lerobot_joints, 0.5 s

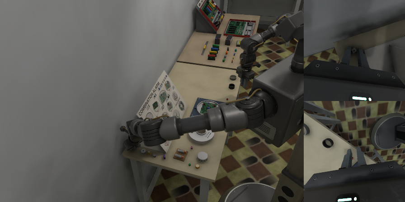R joints 94 39 -117 110 -65 -6 78, 472 -283 107, 0 0 -100, -99 14 0, 16. L joints 74 56 -111 72 -33 -5 108, 592 529 17, 39 0 -92, 1 -100 0, 21. Torso joints 802. Base. Camera -350 964 1227, 64 -41 -65, -60 -79 -9
{"right_j1.pos": 93.6, "right_j2.pos": 38.6, "right_j3.pos": -117.4, "right_j4.pos": 109.7, "right_j5.pos": -65.3, "right_j6.pos": -5.9, "right_j7.pos": 77.5, "right_grip.pos": 14, "left_j1.pos": 74.5, "left_j2.pos": 56.4, "left_j3.pos": -111.5, "left_j4.pos": 72.1, "left_j5.pos": -32.7, "left_j6.pos": -5.4, "left_j7.pos": 107.6, "left_grip.pos": 19, "t1.pos": 802.3, "forward.pos": 0.0, "left.pos": 0.0, "turn_left.pos": 0.0}

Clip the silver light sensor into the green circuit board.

{"right_j1.pos": 93.6, "right_j2.pos": 38.6, "right_j3.pos": -117.4, "right_j4.pos": 109.9, "right_j5.pos": -65.4, "right_j6.pos": -5.9, "right_j7.pos": 77.6, "right_grip.pos": 14, "left_j1.pos": 75.7, "left_j2.pos": 58.3, "left_j3.pos": -111.2, "left_j4.pos": 74.7, "left_j5.pos": -33.9, "left_j6.pos": -6.1, "left_j7.pos": 107.6, "left_grip.pos": 6, "t1.pos": 802.3, "forward.pos": 0.0, "left.pos": 0.0, "turn_left.pos": 0.0}
